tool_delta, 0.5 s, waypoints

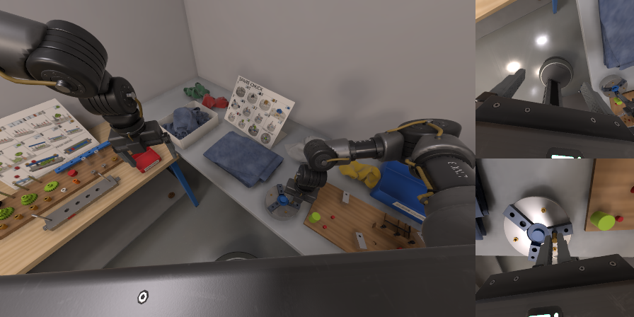R 242 658 266, 0 100 0, 90 0 -44, 11. L -259 391 293, 0 100 0, 96 0 28, 110. Base. Camera 760, 0 80 60, 100 0 0

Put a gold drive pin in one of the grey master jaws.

R501501504500500500489 L500500500 B500500500
